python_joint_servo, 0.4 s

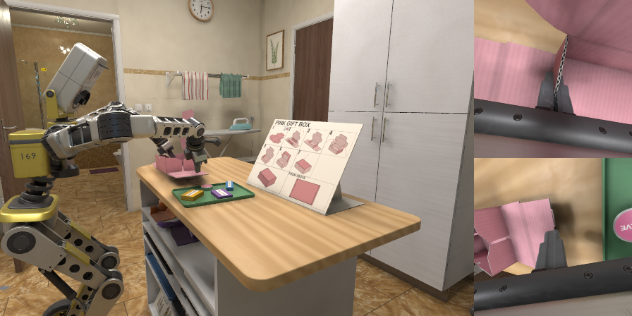R joints 115 58 -116 89 -53 62 20, 515 -243 68, 19 50 -84, 7 -86 -50, 0. L joints 118 40 -125 110 -106 52 78, 527 157 28, 53 -8 -84, 0 -100 10, 2. Torso joints 284. Base. Camera 167 -1319 319, 43 88 -18, 90 -44 0
right.servo_j([2.003, 1.006, -2.031, 1.553, -0.929, 1.079, 0.350])
right.gripper.move(0.000)
left.servo_j([2.068, 0.690, -2.178, 1.911, -1.846, 0.909, 1.368])
left.gripper.move(0.002)
torso.move(0.284)
base.move(0.000, 0.000, 0.000)

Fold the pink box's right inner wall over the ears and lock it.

right.servo_j([1.886, 1.002, -2.022, 1.503, -0.905, 1.010, 0.258])
left.servo_j([2.038, 0.714, -2.180, 1.905, -1.864, 0.858, 1.363])
left.gripper.move(0.000)
